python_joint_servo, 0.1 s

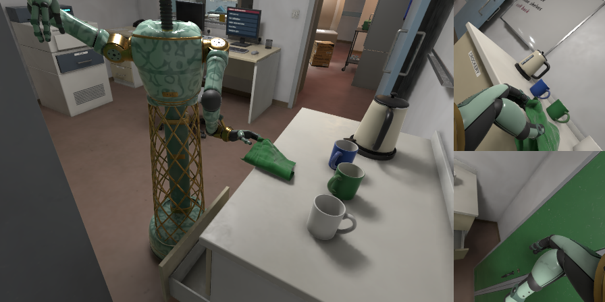R joints 161 60 73 96 108 101 -145, 339 -263 1300, 0 0 -100, 100 0 0, 81, tips 13 -10 103, 18 89 104, 3 90 105. L joints 65 -9 -3 104 73 105 134, 281 317 930, 93 36 8, 35 -93 11, 35, tips 12 -16 105, 18 -64 105, 3 -63 105. Torso joints 771. Camera 1094 84 1440, -82 13 -56, 12 99 6
right.servo_j([2.806, 1.051, 1.269, 1.677, 1.877, 1.755, -2.533])
right.gripper.move(0.081)
right.move_thumb(0.013, -0.010, 0.103)
right.move_index(0.018, 0.089, 0.104)
right.move_middle(0.003, 0.090, 0.105)
left.servo_j([1.134, -0.163, -0.047, 1.820, 1.274, 1.832, 2.342])
left.gripper.move(0.035)
left.move_thumb(0.012, -0.016, 0.105)
left.move_index(0.018, -0.064, 0.105)
left.move_middle(0.003, -0.063, 0.105)
torso.move(0.771)

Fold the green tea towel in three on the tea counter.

right.servo_j([2.805, 1.046, 1.269, 1.674, 1.878, 1.753, -2.532])
left.servo_j([1.115, -0.193, -0.089, 1.811, 1.282, 1.826, 2.211])
left.gripper.move(0.039)
left.move_thumb(0.012, -0.013, 0.105)
left.move_index(0.018, -0.066, 0.105)
left.move_middle(0.003, -0.065, 0.105)
